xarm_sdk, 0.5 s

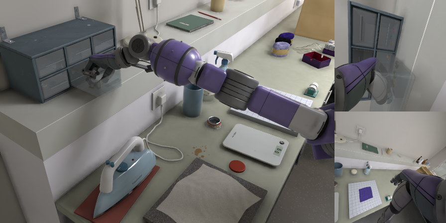R 420 9 543, 0 0 -100, 100 0 0, 96, tips 15 -12 123, 21 106 124, 4 106 125, -13 107 122. L 405 859 292, -30 64 -71, -84 -53 -12, 0, tips 17 -40 106, 20 -51 107, 7 -44 68, -10 -41 61. Camera -454 780 773, 81 -17 -57, -18 -98 3
right.set_servo_cartesian([420.0, 8.9, 543.3, -180.0, -0.1, 90.0])
right.set_gripper_position(850)
right.move_thumb(14.9, -12.0, 123.1)
right.move_index(21.1, 105.6, 124.2)
right.move_middle(3.9, 106.3, 125.3)
right.move_ring(-12.6, 106.7, 121.6)
left.set_servo_cartesian([405.0, 858.6, 291.6, -170.1, 43.8, -50.7])
left.set_gripper_position(0)
left.move_thumb(17.4, -39.8, 106.2)
left.move_index(19.6, -51.1, 107.5)
left.move_middle(6.7, -43.6, 68.4)
left.move_ring(-9.8, -41.0, 60.9)

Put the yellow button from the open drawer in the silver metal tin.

right.set_servo_cartesian([420.2, 9.6, 543.2, -180.0, 0.0, 90.0])
left.set_servo_cartesian([400.5, 866.0, 290.0, -174.2, 48.1, -57.6])
left.move_thumb(18.4, -43.8, 104.2)
left.move_index(20.4, -47.0, 105.3)
left.move_middle(6.7, -44.6, 66.3)
left.move_ring(-9.8, -42.0, 58.9)
